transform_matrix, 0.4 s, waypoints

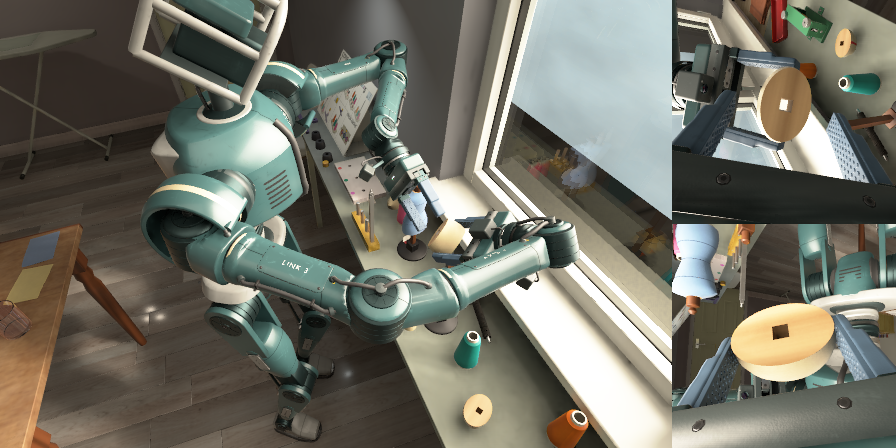R 466 -40 348, -68 46 -56, -42 -88 -21, 81. L 419 -11 378, 56 -66 -50, -33 37 -87, 82. Base. Camera 391 -597 941, -20 68 -71, 98 20 -8
right matrix: 0.595 -0.422 -0.684 0.466 -0.094 -0.882 0.462 -0.040 -0.798 -0.211 -0.565 0.348; gripper: 0.081
left matrix: -0.757 -0.332 0.562 0.419 -0.653 0.372 -0.660 -0.011 0.010 -0.867 -0.498 0.378; gripper: 0.082
base: 0.000 0.000 0.000

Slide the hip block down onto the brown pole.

right matrix: 0.596 -0.422 -0.683 0.466 -0.095 -0.882 0.462 -0.040 -0.797 -0.211 -0.566 0.348; gripper: 0.071
left matrix: -0.757 -0.333 0.562 0.424 -0.654 0.370 -0.660 -0.014 0.012 -0.867 -0.498 0.374; gripper: 0.076
